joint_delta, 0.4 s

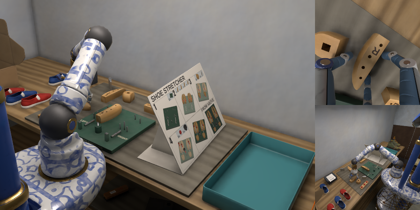R joints -11 52 46 86 -36 51 64, 466 383 38, 0 17 -99, 100 0 0, 77, tips 0 -47 146, 40 23 147, -40 24 146. Torso joints 521. Base. Camera -499 -753 754, 74 51 -45, 58 -82 3

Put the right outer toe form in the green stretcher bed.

R499502497502498495501492t500505500i496497500m504497500 B500500500
